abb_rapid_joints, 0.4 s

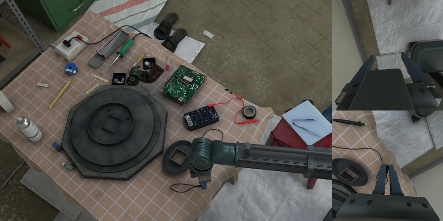R joints -31 158 170 5 -88 -20, 674 224 68, -2 8 -100, -77 63 7, 9. L joints 47 45 45 0 -90 -47, 384 532 67, 0 0 -100, 0 -100 0, 80. Torso joints 434. Camera 347 537 1384, 40 -30 -86, -76 -64 -13
T_ROB_R: MoveAbsJ [-30.7,157.8,169.9,4.6,-88.3,-19.8], vmax, fine, tool0;
T_ROB_R: g_MoveTo 9.1;
T_ROB_L: MoveAbsJ [47.3,44.6,44.6,0.0,-90.0,-47.3], vmax, fine, tool0;
T_ROB_L: g_MoveTo 80.0;
Set_torso [434.3];

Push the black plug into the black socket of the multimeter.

T_ROB_R: MoveAbsJ [-27.0,151.1,162.8,3.6,-90.3,-55.2], vmax, fine, tool0;
T_ROB_R: g_MoveTo 0.1;
